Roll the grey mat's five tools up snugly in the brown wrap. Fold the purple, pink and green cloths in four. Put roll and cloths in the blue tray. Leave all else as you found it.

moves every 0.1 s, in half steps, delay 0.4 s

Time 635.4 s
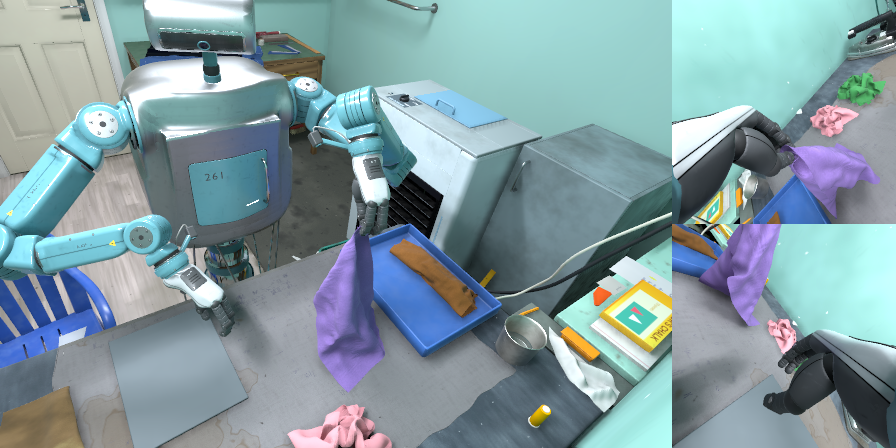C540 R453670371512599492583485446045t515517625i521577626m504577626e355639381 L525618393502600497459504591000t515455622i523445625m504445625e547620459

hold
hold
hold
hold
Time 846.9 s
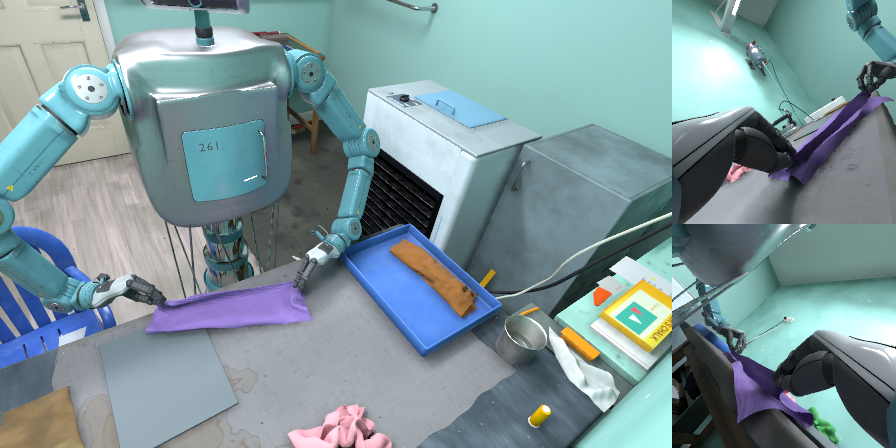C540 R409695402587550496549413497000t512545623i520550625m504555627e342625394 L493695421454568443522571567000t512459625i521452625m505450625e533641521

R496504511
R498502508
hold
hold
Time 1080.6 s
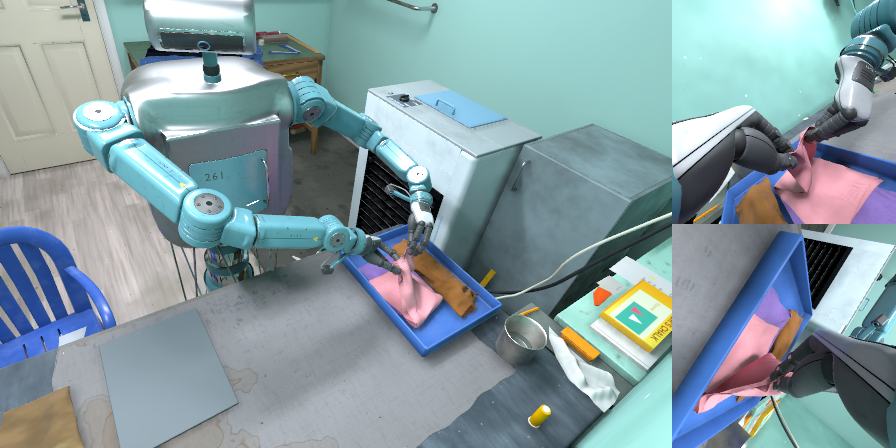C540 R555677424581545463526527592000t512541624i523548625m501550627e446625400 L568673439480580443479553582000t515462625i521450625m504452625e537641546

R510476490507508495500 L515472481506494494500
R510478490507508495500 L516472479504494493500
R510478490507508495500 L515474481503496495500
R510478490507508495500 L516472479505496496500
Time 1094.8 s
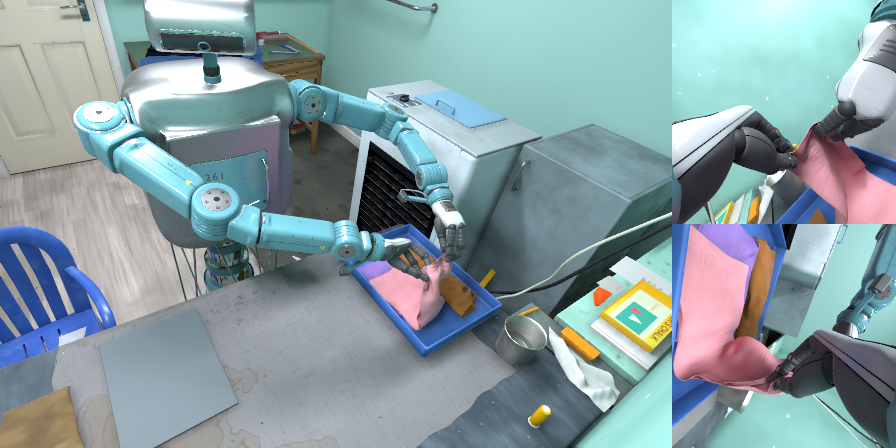C540 R568664408577544454553497585000t512542624i523547625m501551627e450626405 L583658419511583446474555579000t515462625i521450626m504452625e554626533

R486516517492486507500e494508494 L484524528495498497500
R486516517490488506500e496504495 L484524528497498498500
R487518515489488508500e496504495 L485524526496498500500
R487518515490488506500e497504496 L486524524494498499500
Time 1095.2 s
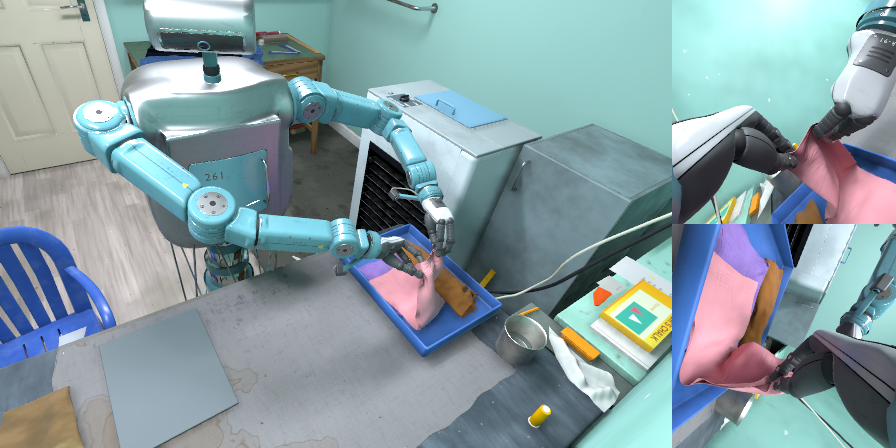C540 R565667412579544457545505589000t511542624i523547625m501551627e448627404 L579660425512581443474558577000t515462625i521450626m504452625e550626540

R488518514490488506500 L487524523495498497500
R487520511490490506500 L488524521497498498500
R489520512491490504500 L487526518497496498500
R490522510491490504500 L487528518495496497500
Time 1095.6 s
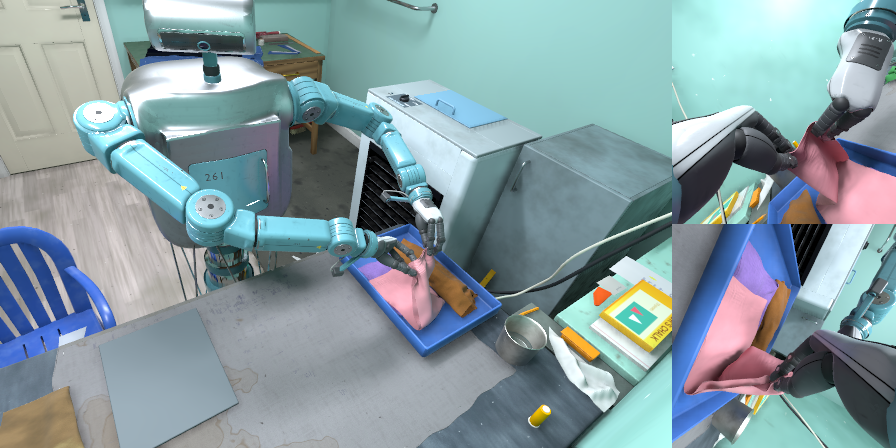C540 R563670416581545462536514592000t511542624i523547625m501551627e447628403 L576665431514579440473561574000t515462625i521450626m504452625e544632545

R490522510491490504500 L487528518495498497500
R487522511491492504500 L488528516497498498500
R487522511492492502500 L488530516496498500500
R490520510492492502500 L489528515496500500500
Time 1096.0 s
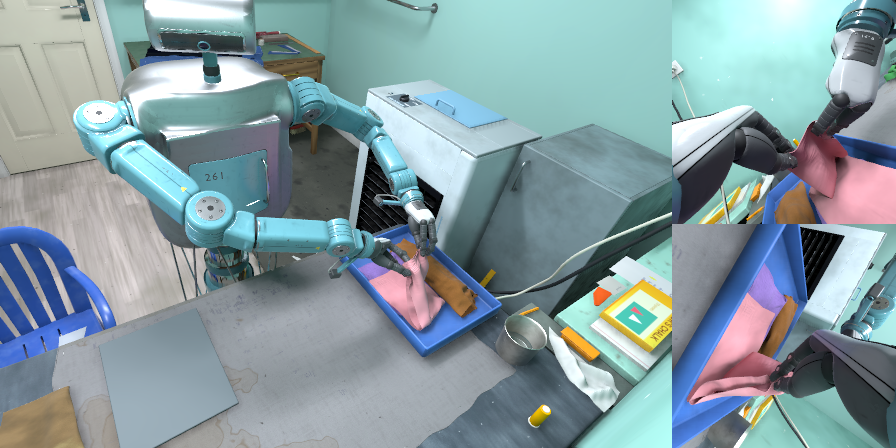C540 R560674419582545465528521594000t511542624i523547624m501551627e447629403 L574670435517576437473565571000t515462625i521450626m504452625e537637549

R490520510494494503500 L489526515497500498500
R491520508494496503500 L489524515497500498500
R491518508495496502500e495514504 L488524514
R491518508493494501500e494518506 L488524514498500499500
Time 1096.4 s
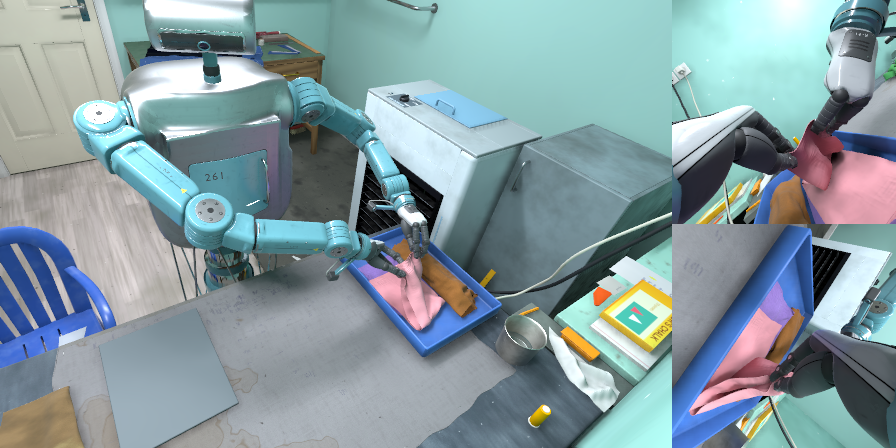C540 R558679422583545468521528594000t511542624i523547624m501551627e446630403 L571676438519573435472568568000t515462625i521450626m504452625e532641551

R491518508493496501500e494518503 L490524513498500499500
R493516508495496502500e495514504 L491522511497500498500
R495510504497498501500 L493514508
L498506503
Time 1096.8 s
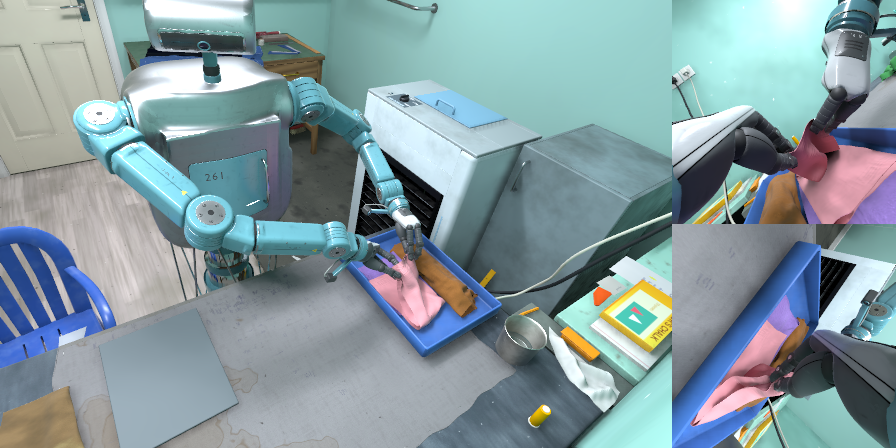C540 R556683424584545469517532593000t511542624i523546624m501551627e446632404 L569681441520572433473569567000t515462625i521450626m504452625e529642553

hold
hold
R497504501498500499500 L499506506
R493506505498498499500 L496510511
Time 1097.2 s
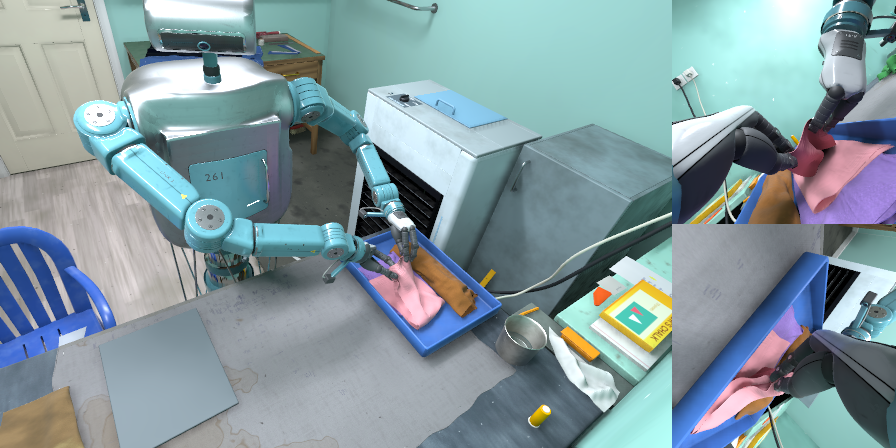C540 R555685426584544469515536592000t511542624i523546624m501551627e445635405 L567684443520570432474571565000t515462625i521450626m504452625e526644554

R492508507497496501500 L494512515498500499500
R492508507496496500500 L495512513
R492508507 L495512513498500499500
R491508504497498501500e492510498 L494512515498502499500
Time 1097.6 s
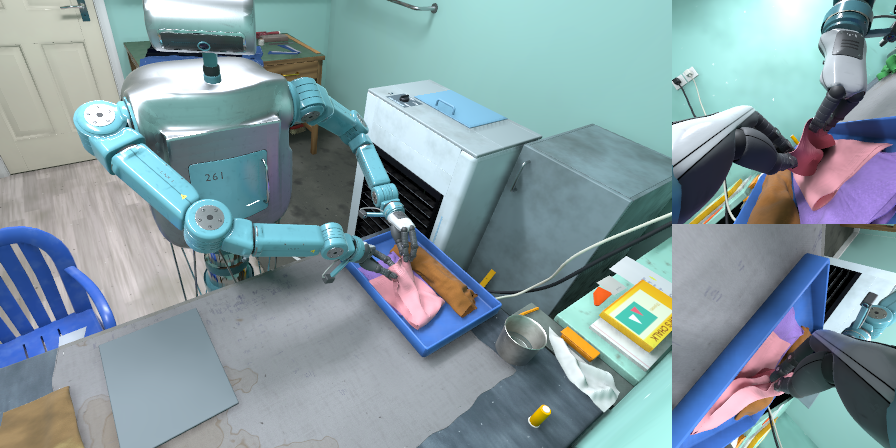C540 R554686427585544469514537592000t511542624i523546624m501552628e445635405 L567685443520570432474571565000t515462625i521450626m504452625e526644554

R491508504497496501500e492514502 L494514515498502499500
R491508504497496501500e492514502 L495514513498500499500
R495504502 L497508510
hold
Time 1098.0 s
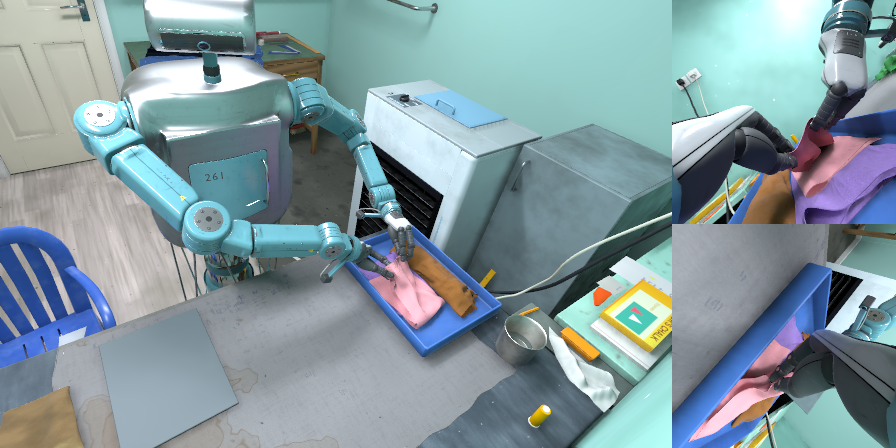C540 R553688429585543471512539591000t511542624i523546624m501552628e444636404 L566687446521569430474572564000t515462625i521450626m504452625e525643555

hold
L502502501
Rt507523490 Li498519492m501509496
Rt506515494i498493497m503492495 Lt502481492i499511495m500503497
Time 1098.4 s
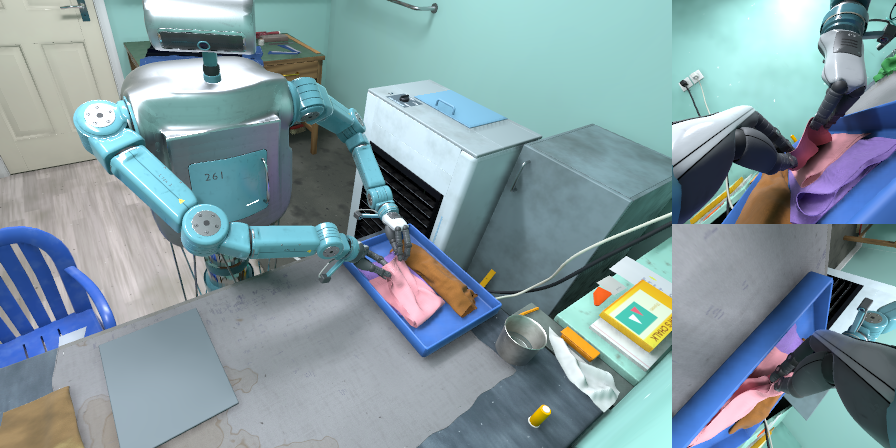C540 R551689430586543472509541591000t511542624i523546624m501553628e443639405 L564689448521568429475573563000t515462625i521449626m504452625e524643556

Rt505500498i499506500m503504497 Lt501497497i500494500m499492499
Rt505489500i500514501m502510498 Lt500508499i500486500m499485500
Rt505486501i499517501m502511498 Lt500512500i500485500m500484501
Rt504486501i498517500 Lt500512501i500489500
Rt501494501i499507500m501503500 Lt500505500i500496499m500496500
Rt500499500i500501500
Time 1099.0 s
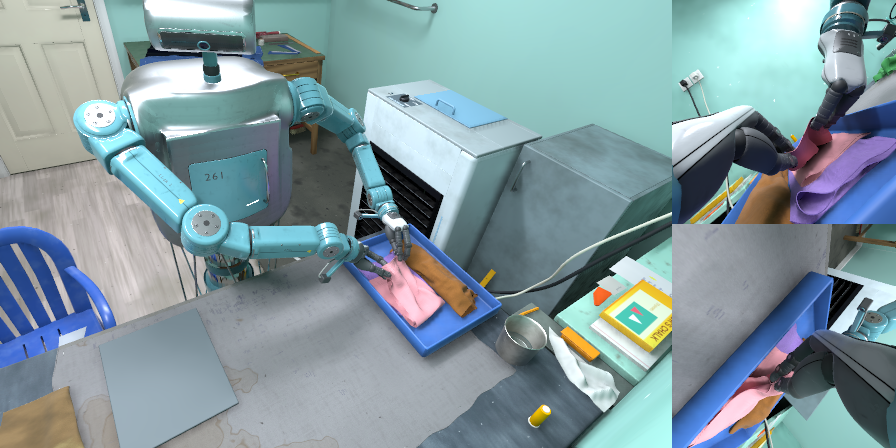C540 R551689430586543472509541591000t510542623i523547625m502555627e443639405 L564689448521568430475573563000t515461624i521448626m504450624e524643556

Li500501500
hold
Rt500501500
hold
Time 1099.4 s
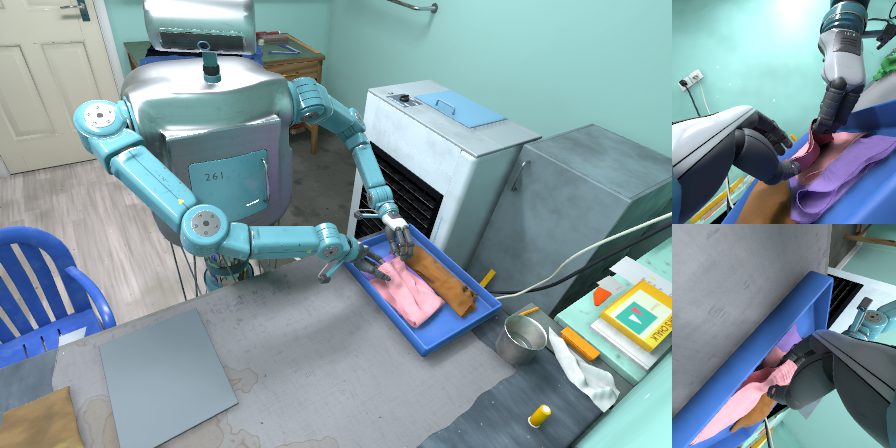C540 R551689429586543472510540591023t516528624i521566625m504565625e443639405 L565689448521568430475573563023t515472624i521434625m504434625e524643556

hold
R492498507 L496500507
R481498513 L495498513
R476496514 L493496517
R477494512 L493494517
R478492511 L493494517
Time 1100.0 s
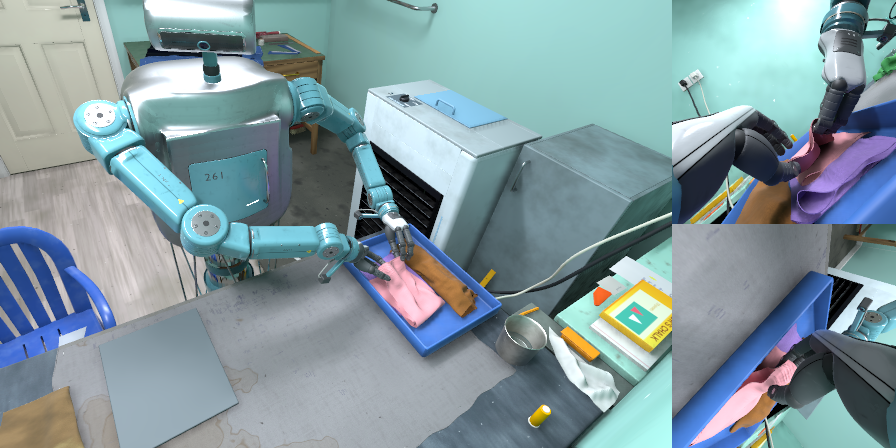C540 R551689429586543472510540591020t515529624i521564625m504565626e443639405 L565689448521568430475573563022t515472624i521435625m504435625e524643556

R477490512 L494492515
R476490510 L496488516
R475488507 L495486518
R472482505 L495480520
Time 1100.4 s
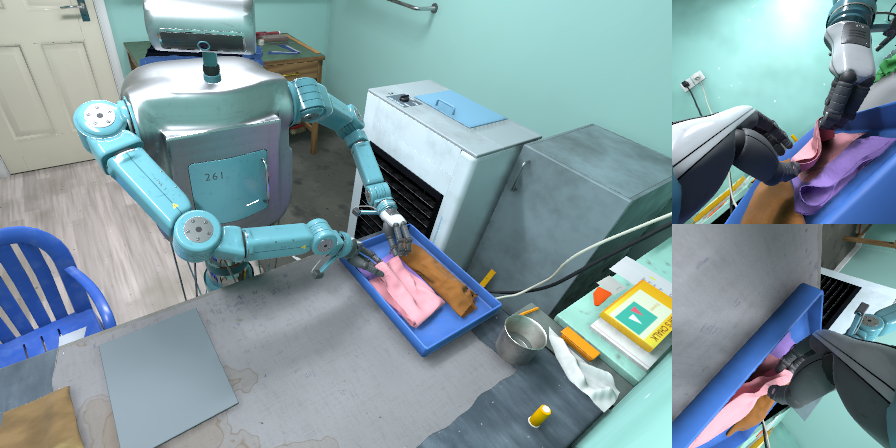C540 R546688432586543472510540591020t515529624i521564625m504565626e440640401 L563688452521568430475573563022t515472624i521435625m504435625e523640558

R469476506 L497472521
R470472504 L499466522
R474470501 L500462521
R479470500 L502460517
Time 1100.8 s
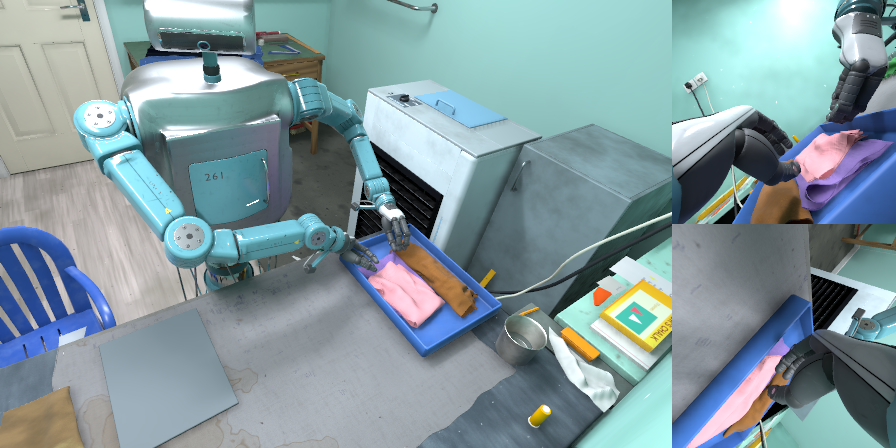C540 R542686434586543472510540591020t515529624i521564625m504565626e436642398 L562686455521568430475573563022t515472624i521435625m504435625e522637561

R483474497 L504464514
R490484497 L502478508
R497494498
hold
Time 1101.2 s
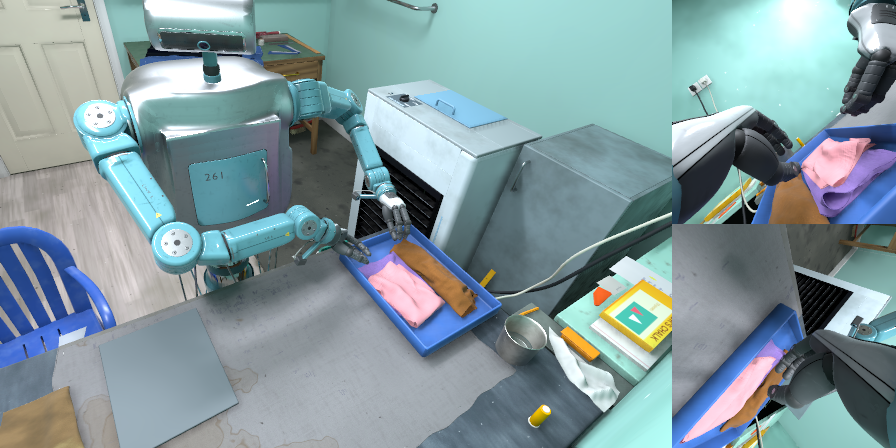C540 R535679435586543472510540591020t515529624i522564625m504565626e431642394 L562678460521568430475573563022t515472624i521435625m504435625e520631565

hold
R493496487501506503500t500494500i500506500m500506500
R487492474505514507500
R479490460508522509500
R473488450510528510500
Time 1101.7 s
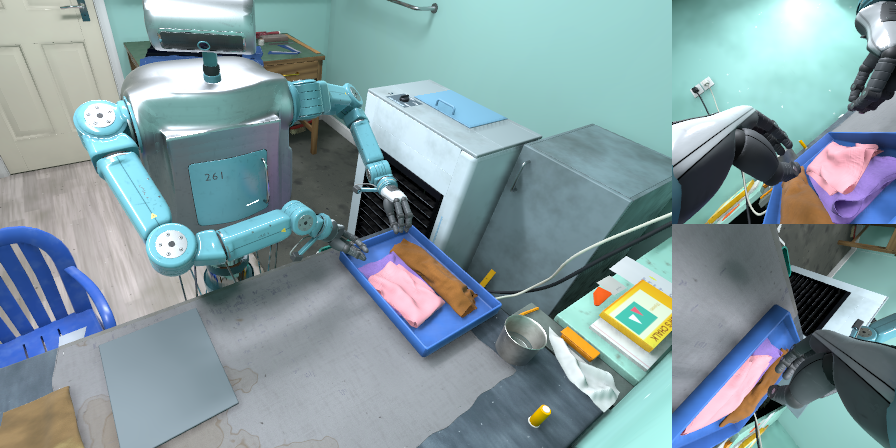C540 R533676434586543472510540591020t515529624i521564625m504565626e430641392 L562674461521568430475573563022t515472624i521435625m504435625e520627567

R468486443512530511500
R466486435514532512500
R465488432514532512500
R463492431515532511500
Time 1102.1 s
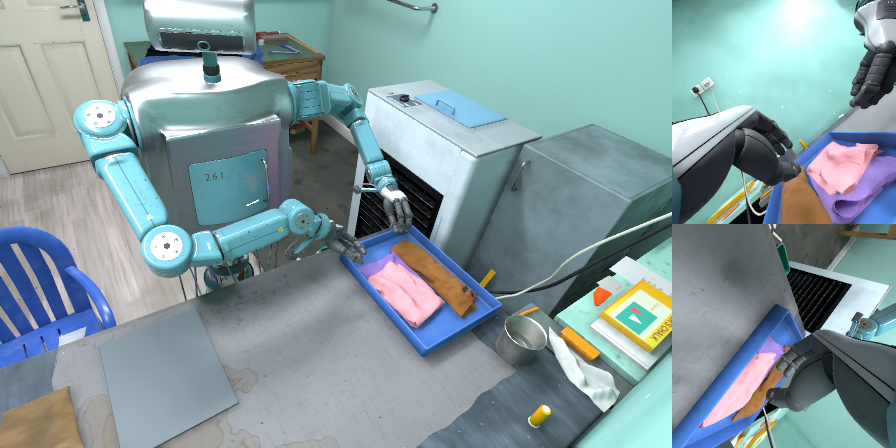C540 R531675429581548466516538591031t515524624i522570625m504570626e428642390 L562674461521568430475573563022t515472624i521435625m504435625e520627567

R461494427515532511500
R460496425516532509500
R459496422517532507500
R456498420515532506500
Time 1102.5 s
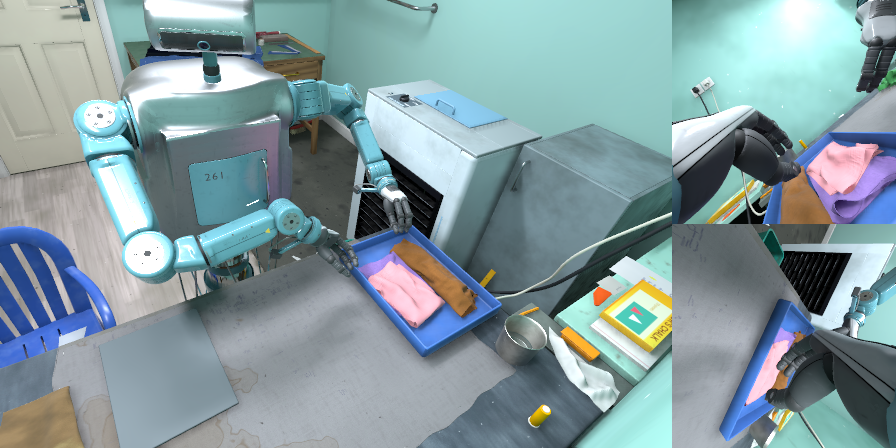C540 R523673416567558454534531589032t515524624i522570625m504571626e421642385 L562674461521568430475573563022t515472624i521435625m504435625e520627567

R452500418515532506500
R452502418516532504500
R451504415517532503500
R450504414517532503500
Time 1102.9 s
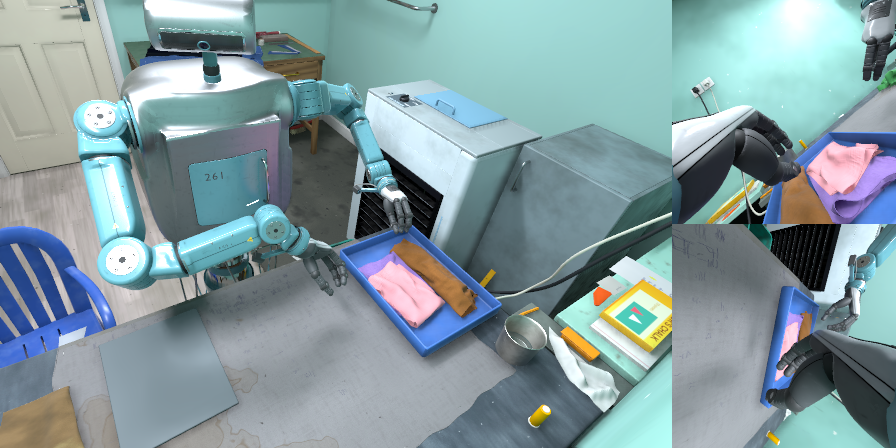C540 R514672400551568447552524582032t515524624i522570625m504571626e412642380 L562674461521568430475573563022t515472624i521435625m504435625e520627567

R450504414517530503500
R451506412518530501500
R451506412516530500500
R451508412515530502500
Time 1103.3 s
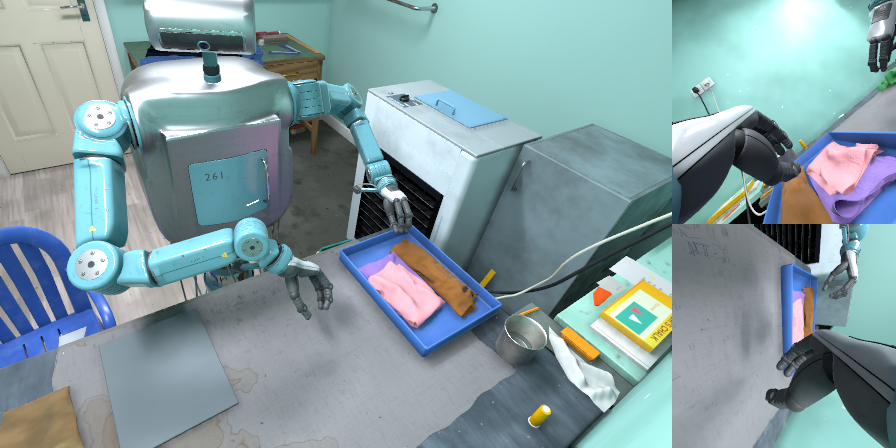C540 R504672385538575446567518572032t515524624i522570625m504571626e401642377 L562674461521568430475573563022t515472624i521435625m504435625e520627567

R452508411515530502500
R454508410513528501500
R457510414512526500500
R461510418512522500500
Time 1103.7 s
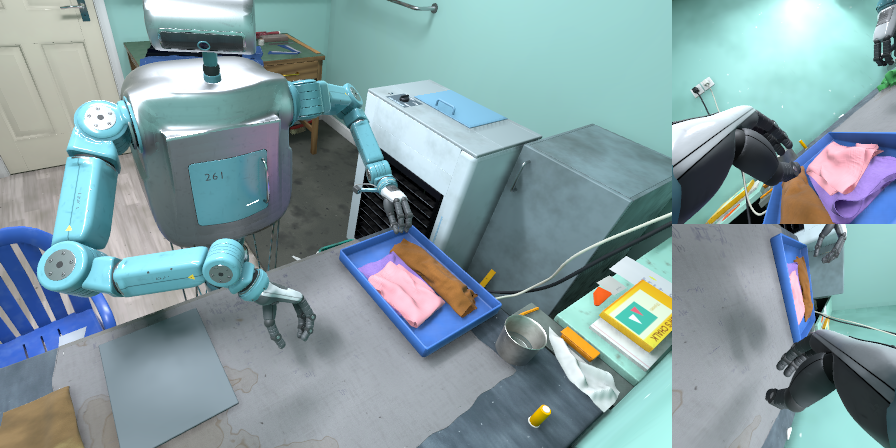C540 R491674364524583449583509555032t515524624i522570625m504571626e391641374 L562674461521568430475573563022t515472624i521435625m504435625e520627567

R467512429510520499500
R472512436507516499500
R476518441507514499500
R479520440505514498500
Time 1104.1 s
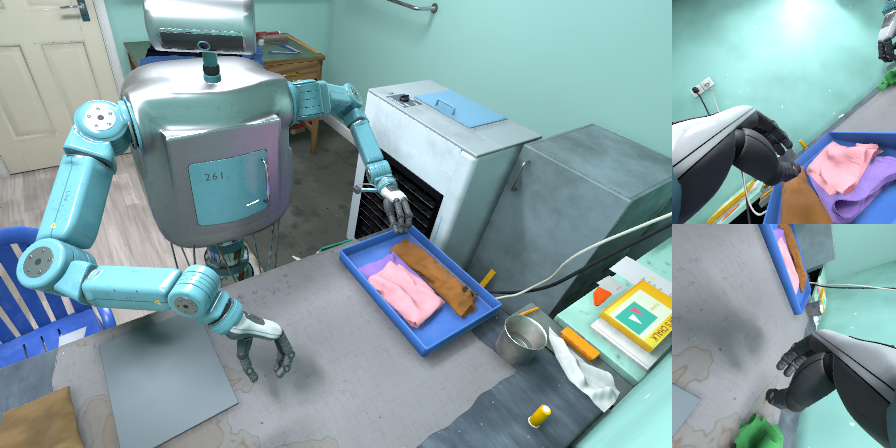C540 R481676346514588454593505537032t515524624i522570625m504571626e385639373 L562674461521568430475573563022t515472624i521435625m504435625e520627567

R478526442504514500500
R480526443504514500500
R481528441504512500500
R481530444505512498500
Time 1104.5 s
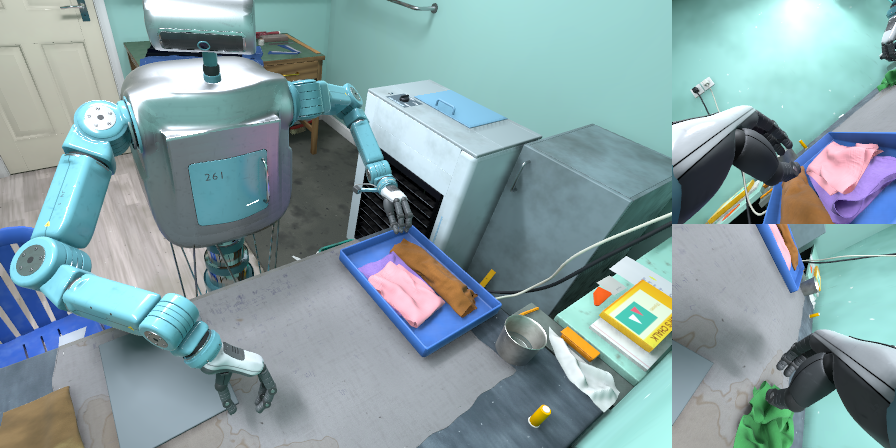C540 R474679331509591459597502526032t515524624i522570625m504571626e383638372 L562674461521568430475573563022t515472624i521435625m504435625e520627567

R485528450505510498500
R487522458503508499500
R492510477
R497504494
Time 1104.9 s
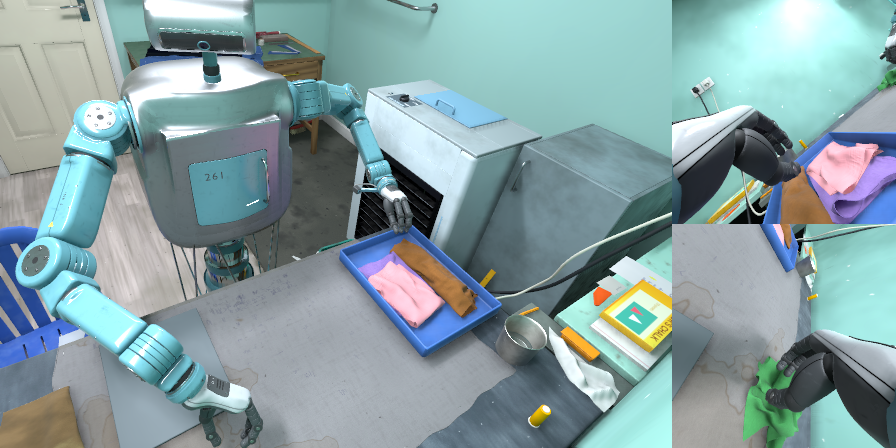C540 R470685319505592462599501516032t515524624i522570625m504571626e386638372 L562674461521568430475573563022t515472624i521435625m504435625e520627567

hold
hold
R501512494
R500524488501500498500
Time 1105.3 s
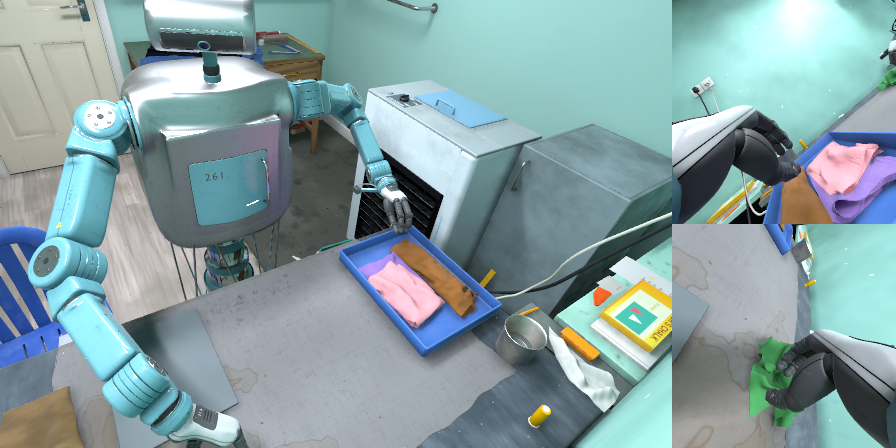C540 R467689311504593465599500511032t515524624i522570625m504571626e391637372 L562674461521568430475573563022t515472624i521435625m504435625e520627567

R500530488
R500532488500500496500
R500530488
R500528491499500497500
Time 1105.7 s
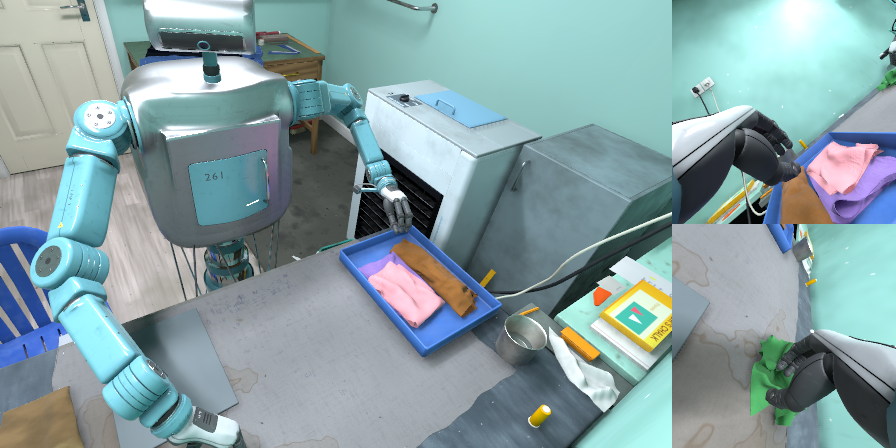C540 R467690310504593464599500511032t515524624i522570625m504571626e392637372 L562674461521568430475573563022t515472624i521435625m504435625e520627567

R501516494
hold
hold
Rt500503500i500498500m500497500
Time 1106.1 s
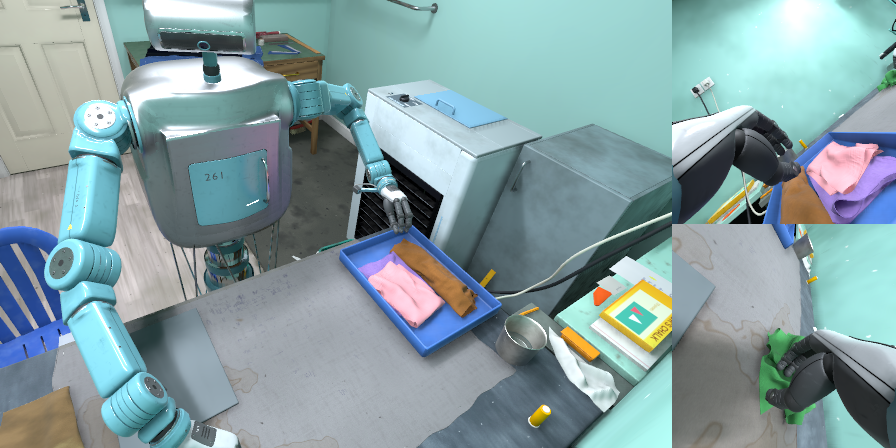C540 R467697307506593465599497511032t515524624i522570625m504571626e397638373 L562674461521568430475573563022t515472624i521435625m504435625e520627567

Rt500505500i500496500m500494500
Ri500496500
Rt500504500i500495500m500494500
Rt500504500i500495500m500494500
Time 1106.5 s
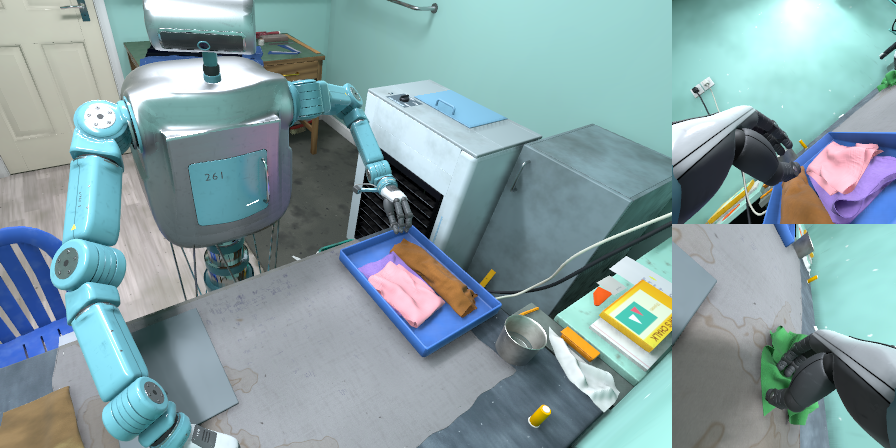C540 R467699307507593464599497511032t515524624i522570625m504571626e399638374 L562674461521568430475573563022t515472624i521435625m504435625e520627567

Ri500495500m500494500
Rt500504500i500495500m500494499
Rt500504500i500495500m500494499
Rt500504500i500495500m500495500
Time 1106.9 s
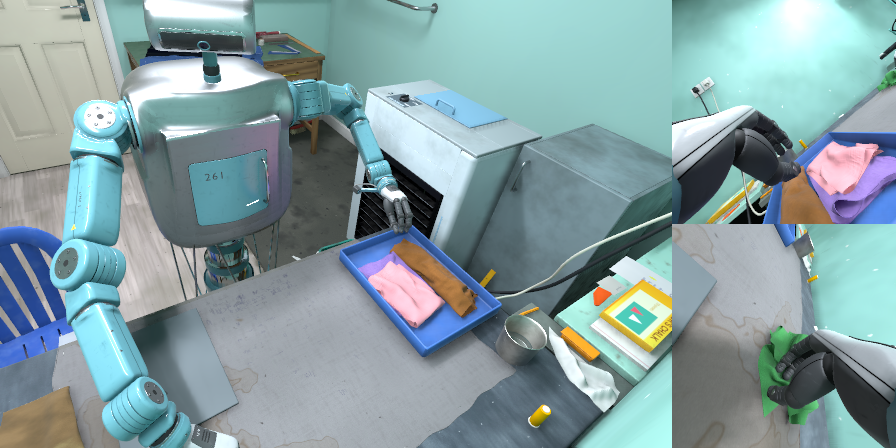C540 R467699307507593464599497511020t515529624i522565625m504563626e399638374 L562674461521568430475573563022t515472624i521435625m504435625e520627567

Rt499504500i500495500m500495500
Rt499504500i500495500m500495500
Rt500504500i500494500m500495500
Rt500505500i500494500m500495500
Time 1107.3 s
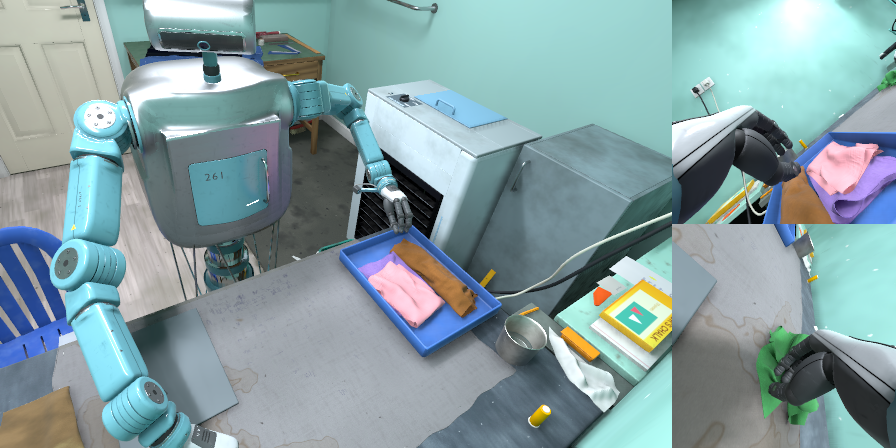C540 R467699307507593464599497511010t516533624i522560625m504557625e399638374 L562674461521568430475573563022t515472624i521435625m504435625e520627567

Rt500505500i499493499m500495500
Rt500507499
Rt500508499m500497499
Rt501512496i499493497m500495497
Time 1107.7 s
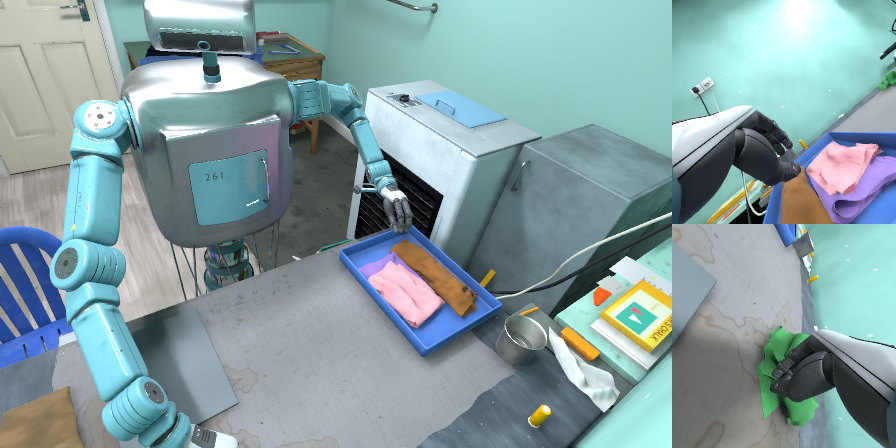C540 R467699307507593464599497511000t515537625i522553626m504550626e399638374 L562674461521568430475573563022t515472624i521435625m504435625e520627567

Rt502521492i499487494m501492495
Rt504528488i498482492m501489494
hold
hold
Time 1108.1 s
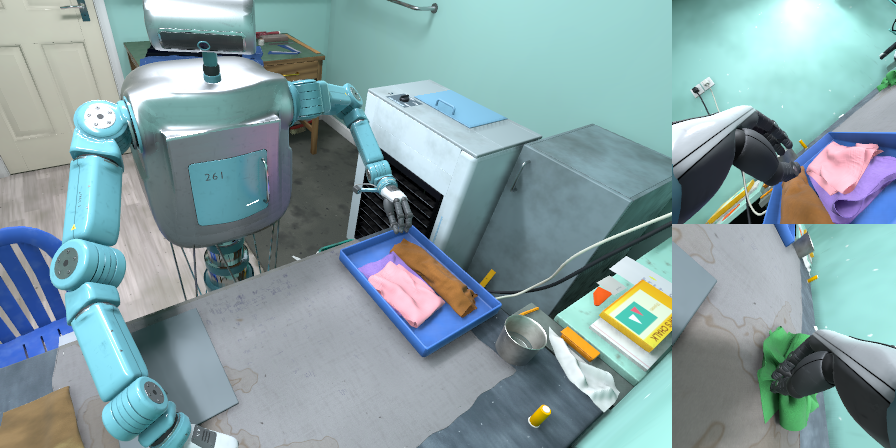C540 R467699307507593464599497511000t514538626i521551626m504549627e399638374 L562674461521568430475573563022t515472624i521435625m504435625e520627567

hold
R500490500
R501480503501500498500
R501474503
R501474503501500498500
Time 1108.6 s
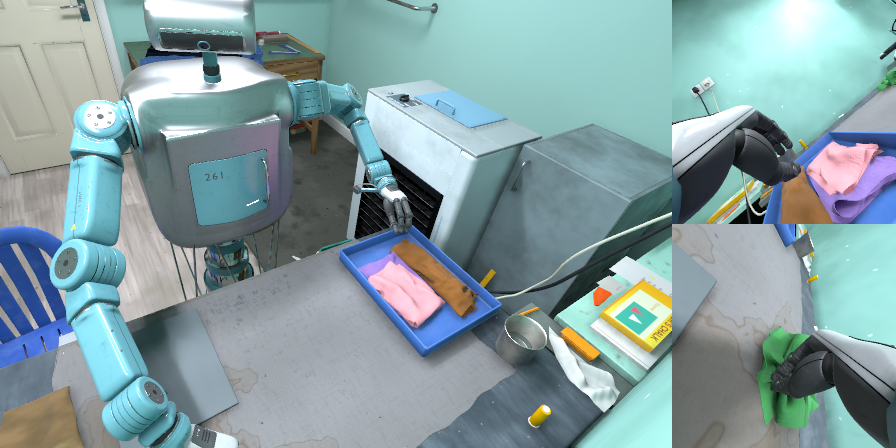C540 R467699307507593464599497511000t515539625i521548625m502547626e399638374 L562674461521568430475573563022t515472624i521435625m504435625e520627567

R501474503499500497500
R502472505500500496500
R502468508502502497500e474492492
R502462508503502495500
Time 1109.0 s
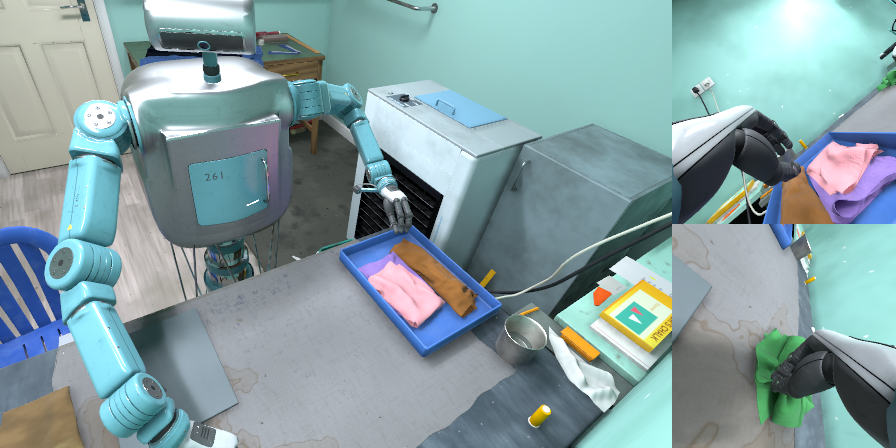C540 R467696307507593465599496511000t515539625i521548625m502547626e396638373 L562674461521568430475573563022t515472624i521435625m504435625e520627567

R504458509502502492500
R506458510502502492500
R504460509502504492500
R506466510502504492500
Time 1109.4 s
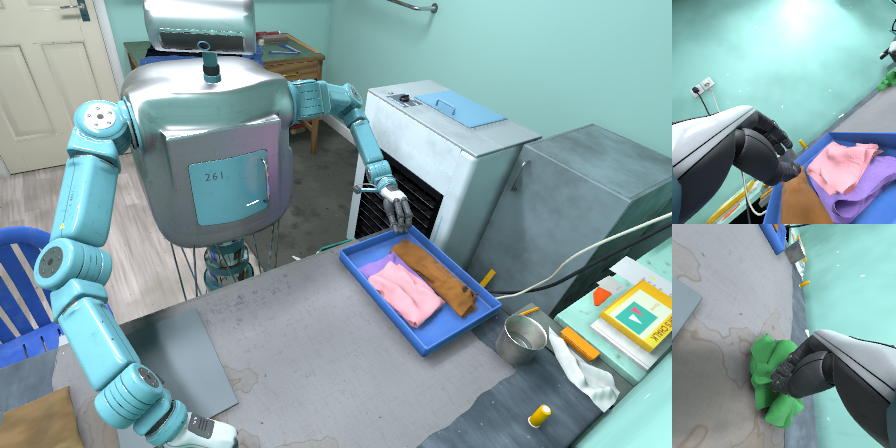C540 R468689308509593465599494510000t515539625i521548625m502547626e392637372 L562674461521568430475573563022t515472624i521435625m504435625e520627567

R502480505
R501492503501500498500
hold
hold
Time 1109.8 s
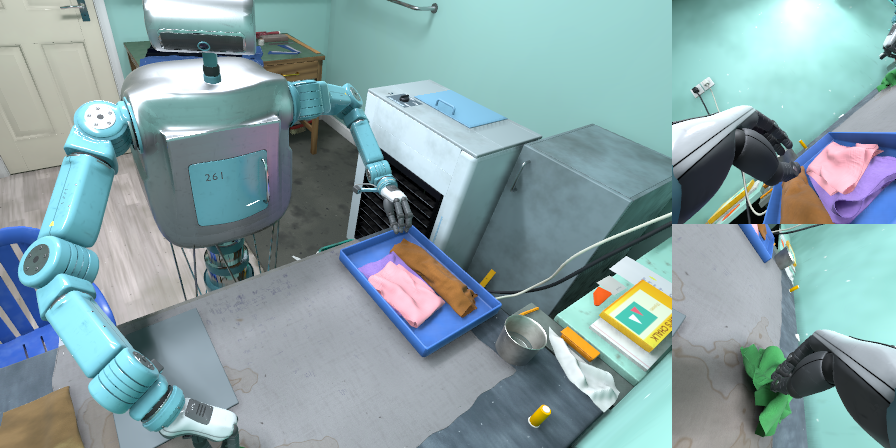C540 R469680310513593466599488508000t515539625i521548625m502547626e387636371 L562674461521568430475573563022t515472624i521435625m504435625e520627567

hold
hold
R503480504500502496500 L496494500500502500500t500505500i500495500m500495500
R505456507500502491500 L492490498500506500500t500506500i500494500m500494500
R507438513501502487500 L490486497498510499500
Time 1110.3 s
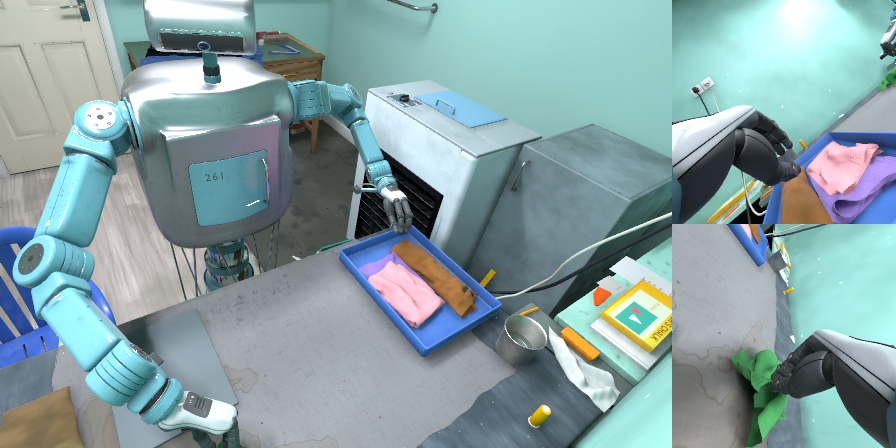C540 R469678311515593467599486507000t515539625i521548625m502547626e386636371 L562674461521568430475573563022t515472624i521435625m504435625e520627567

R511430518502502485500 L488484498498510499500
R512426520502502485500 L484482496498510499500e507486499
R512424523502502485500 L483482493498512499500e507488499
R513426526502502485500 L483484493498512499500e510486499
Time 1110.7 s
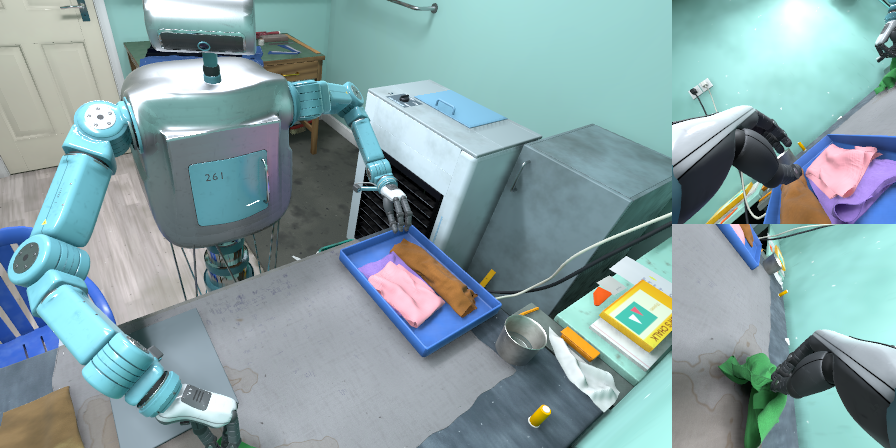C540 R470672312519592467598482506000t515539625i521548625m502547626e384635371 L561673461519568429477573564032t515477624i521430625m504430625e520625567

R515428527501502487500 L482484492498514499500e511488497
R516430529499502486500 L483484490497514498500e513486498
R516432532500500484500 L481486489498514499500e518486492
R517430535502500485500 L480486486498514499500e516490493
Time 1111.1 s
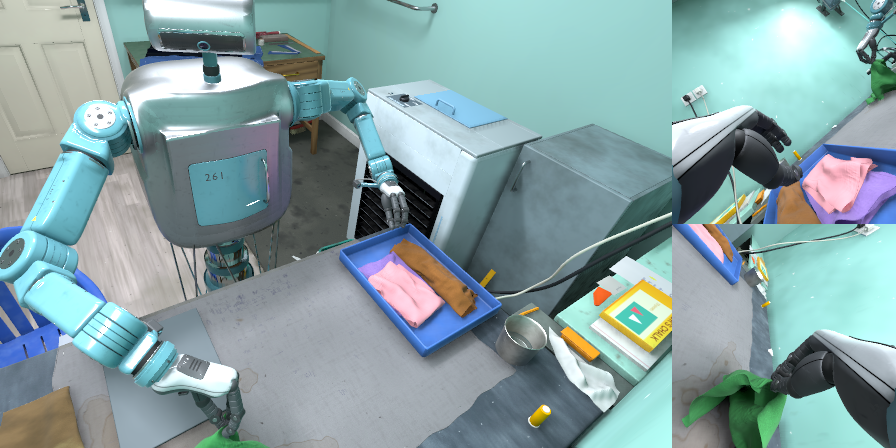C540 R472658316527590467596473504000t515539625i521548625m502547626e380633370 L558669460514567427482574564034t515478624i521429625m504429625e523621568

R518432538501500487500 L480486486498516499500e514496492
R519436540501500487500 L478486486497516498500e514498492
R522440542501500487500 L477488485497516501500e514498492
R521440544501500487500 L477488485497516501500e511502492
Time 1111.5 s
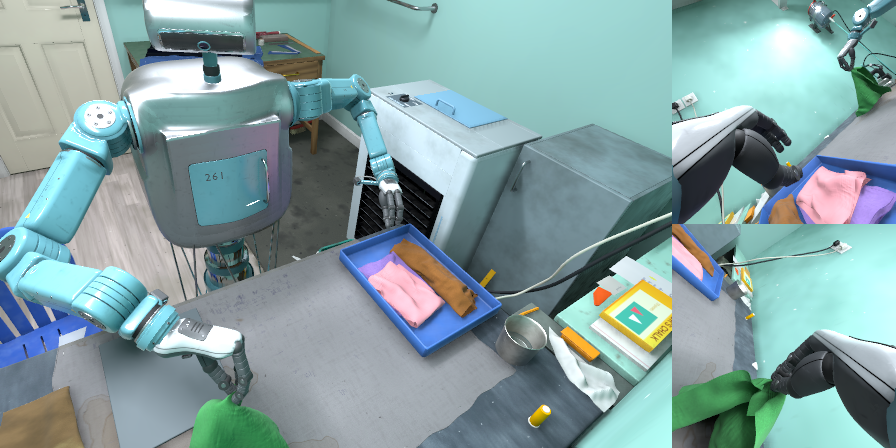C540 R476641323537587467592461503000t515539625i521548625m502547626e377631370 L553666458507566425490575565034t515478624i521429625m504429625e526618567

R522440547501500487500 L477488485497518498500e511504492
R522444551501498489500 L475490484497518498500e514508487
R523448552501498489500 L476492482497516501500e513508489
R524452555500500488500 L475492484497516501500e512512486
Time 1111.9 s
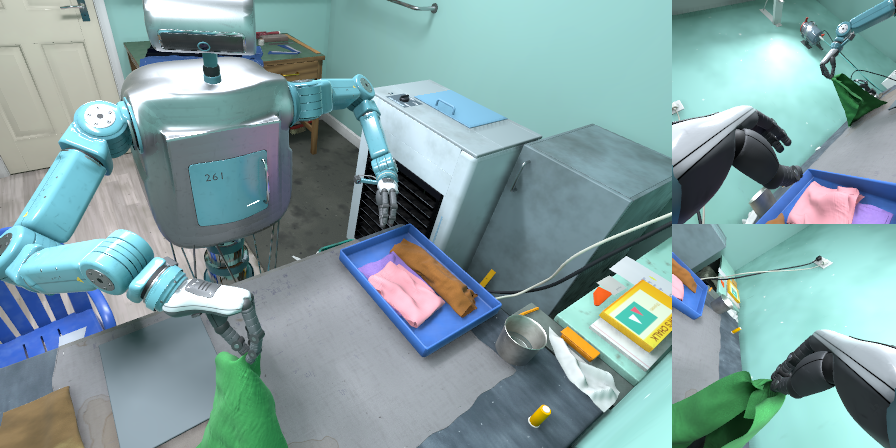C540 R481627332545583467588453503000t515539625i521548625m502547626e378630369 L548663454498564423497577564034t515478624i521429625m504429625e528618565

R523456557500500488500 L475490484497516501500e509510492
R522462558501500489500 L475492484496514500500e508514491
R520468557500500491500 L475494484497512498500e505516491
R519470556500500491500 L477494485498512499500e506516490
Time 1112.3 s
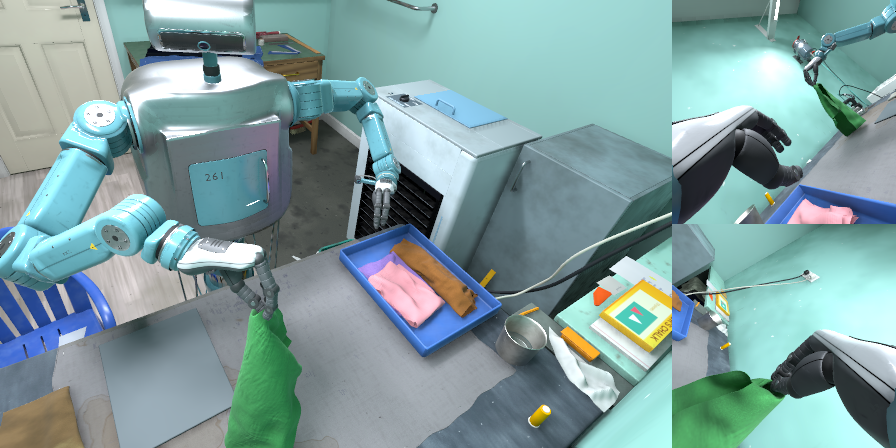C540 R486616343552579467584446503000t515538625i521548625m502547626e380628368 L543661451489562423506578562034t515478624i521429625m504429625e531619563

R518472558501500494500 L477494485497512501500e511510488
R519474559501498494500 L477494485496510500500
R520478562499498493500 L478496486496510500500
R518480563499500493500 L478496486498510499500
